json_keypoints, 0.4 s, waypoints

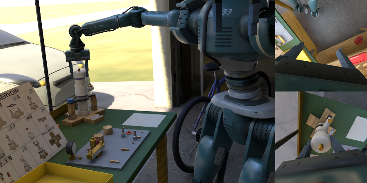R 401 -633 222, 1 0 -100, -93 37 -1, 59. L 299 293 482, 0 0 -100, 0 100 0, 110. Base. Camera 932 961 579, -45 -85 -26, -88 48 -6
{"right": {"points": [400.2, -632.7, 342.4, 437.8, -647.7, 222.8, 364.5, -618.6, 222.1]}, "left": {"points": [298.6, 292.8, 601.8, 298.7, 357.6, 481.7, 299.0, 227.6, 481.9]}, "base": [0.0, 0.0, 0.000]}

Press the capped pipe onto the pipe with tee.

{"right": {"points": [402.4, -632.6, 342.4, 434.2, -645.8, 222.4, 370.3, -620.3, 222.4]}, "left": {"points": [300.1, 292.2, 601.5, 300.1, 357.1, 481.5, 300.3, 227.1, 481.6]}, "base": [-0.1, 0.2, 0.000]}
